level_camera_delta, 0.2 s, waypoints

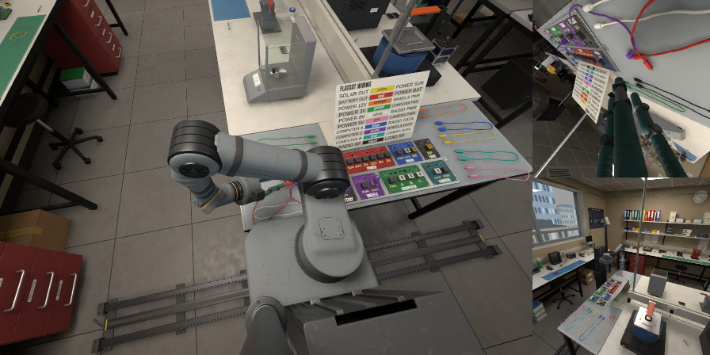R 51 707 362, 72 51 47, -43 86 -28, 33. Base. Camera 1697, 0 89 46, 100 0 0

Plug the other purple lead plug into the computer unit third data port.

R521546505503503495500 B500500500
